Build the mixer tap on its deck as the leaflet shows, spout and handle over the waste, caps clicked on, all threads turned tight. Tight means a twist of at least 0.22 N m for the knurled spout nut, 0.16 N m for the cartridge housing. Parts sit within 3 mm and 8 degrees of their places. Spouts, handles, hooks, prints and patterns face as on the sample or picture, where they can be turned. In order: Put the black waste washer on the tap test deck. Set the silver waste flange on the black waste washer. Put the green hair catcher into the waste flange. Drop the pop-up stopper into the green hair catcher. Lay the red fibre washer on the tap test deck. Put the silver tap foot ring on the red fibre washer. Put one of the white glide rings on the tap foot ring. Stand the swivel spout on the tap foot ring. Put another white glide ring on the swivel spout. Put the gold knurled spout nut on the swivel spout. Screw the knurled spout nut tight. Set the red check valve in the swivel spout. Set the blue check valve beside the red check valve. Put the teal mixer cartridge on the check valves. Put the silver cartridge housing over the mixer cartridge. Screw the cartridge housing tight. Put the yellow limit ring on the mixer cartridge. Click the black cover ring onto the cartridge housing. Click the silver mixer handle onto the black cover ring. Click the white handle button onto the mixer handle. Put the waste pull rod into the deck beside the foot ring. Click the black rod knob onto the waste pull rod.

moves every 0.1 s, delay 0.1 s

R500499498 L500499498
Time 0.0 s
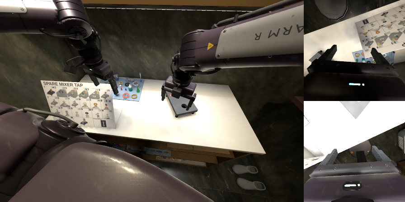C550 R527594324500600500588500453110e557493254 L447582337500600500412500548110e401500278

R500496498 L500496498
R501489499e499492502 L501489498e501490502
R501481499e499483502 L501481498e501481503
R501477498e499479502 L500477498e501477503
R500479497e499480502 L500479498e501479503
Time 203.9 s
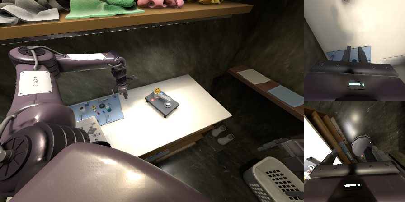C550 R602602261500600500503500400110e619523190 L448640376500600501519501402023e405544318

L458509486500483500500
L458508486500482501500
L458508486500482501500
L459508487500483500500
L459508487500483500500
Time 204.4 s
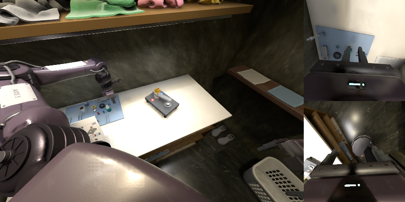C550 R602602261500600500503500400110e620523190 L425645369500600501551501414023e393551305

L458508486500482500500
L458508486500482500500
L459509487500483500500
L462510487500484500500e492502487
L469514489500487501500e496499493
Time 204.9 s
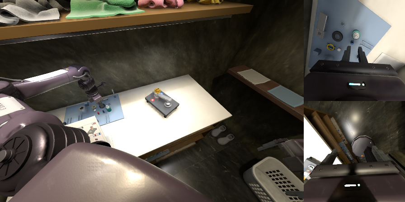C550 R603602261500600500503500400110e620523190 L405650363500600500574500433023e387555296

L479519493500491501500
L489520496500495500500
L496517498
L498512498
L500507498
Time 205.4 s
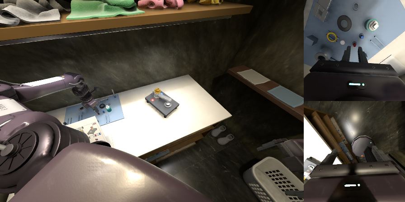C550 R603603261500600500503500400110e620523190 L394660360500600500583500445023e386555295

L500503498
hold
hold
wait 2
L501498500
L502498500
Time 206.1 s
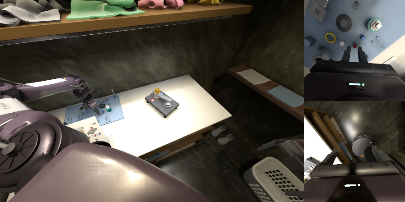C550 R603603261500600500503500400110e620523190 L394663359500600500583500445023e387555296

L503498500
L502499499
hold
hold
Re499504501 L500505498e500507500
L500510498
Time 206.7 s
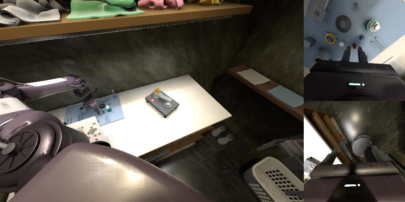C550 R603602261500600500503500400110e620524190 L395663360500600500583500445023e387555296

L500509498
L500506499
L500505499
L500503498
L501501498
